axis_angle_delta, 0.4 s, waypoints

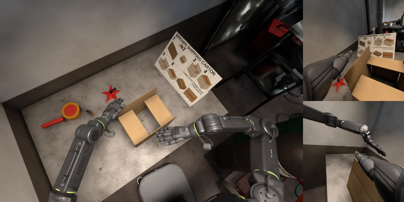R 371 -41 1080, -31 37 -88, 59 80 12, 23, tips 46 87 62, 22 118 85, 3 129 85, -15 122 81, -33 103 72. L 590 126 1056, -16 -47 -87, -87 48 -9, 25, tips 47 -87 63, 23 -120 81, 4 -129 85, -15 -121 82, -33 -103 71. Base. Camera 380 130 1821, 28 -22 -94, -42 -91 8

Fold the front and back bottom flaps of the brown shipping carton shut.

right position: -0.2 0.0 -8.4; rotation: -0.45 -0.87 0.21 24.2; gripper: 2.3; index: 0.1 0.2 -0.3; middle: 0.0 0.1 -0.1; ring: 0.0 0.1 -0.1
left position: 0.2 0.3 -2.4; rotation: 0.83 0.35 -0.43 26.3; gripper: 2.5; thumb: 0.0 0.0 0.0; index: 0.0 0.0 0.0; middle: 0.0 -0.1 -0.1; ring: 0.0 0.0 0.0
base: 0.0 0.0 0.0
